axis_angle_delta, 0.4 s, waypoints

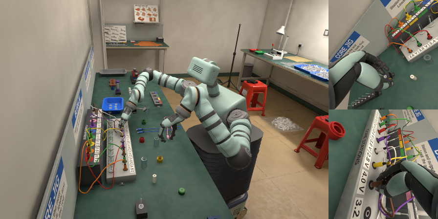R 632 -190 62, 33 -18 -93, 68 73 11, 1, tips 12 33 103, 21 50 105, 5 42 104. L 577 251 239, 0 0 -100, -100 7 0, 21, tips 13 -22 105, 20 -56 106, 5 -56 106. Base. Camera 965 901 747, -44 -78 -45, -88 47 5

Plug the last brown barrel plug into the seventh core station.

right position: 0.4 0.1 -0.4; rotation: -0.64 0.76 0.01 9.4; gripper: 0.0; thumb: 0.4 1.2 -0.4; index: -0.3 -1.3 -0.5; middle: 0.0 -0.1 0.0
left position: 0.1 0.0 -0.1; rotation: 0.68 0.73 0.11 0.1; gripper: 2.2; thumb: -0.1 0.1 0.0; index: 0.0 -0.1 0.0
base: 0.0 0.0 0.0
